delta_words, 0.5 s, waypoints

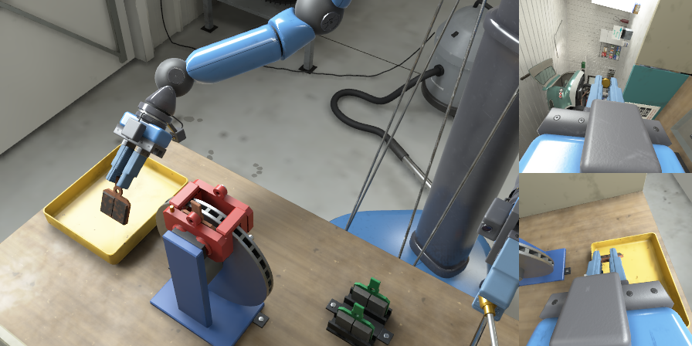R -271 811 716, -47 56 -69, -82 0 57, 17. L 232 500 283, -60 0 -80, 0 100 0, 14. Base. Camera 1727, 0 74 67, 100 0 0

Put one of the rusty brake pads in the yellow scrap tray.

R left 2 down 46 away 1 tipnear 1 tipleft 1 close 17 L right 0 tipaway 0 close 14 B500500500
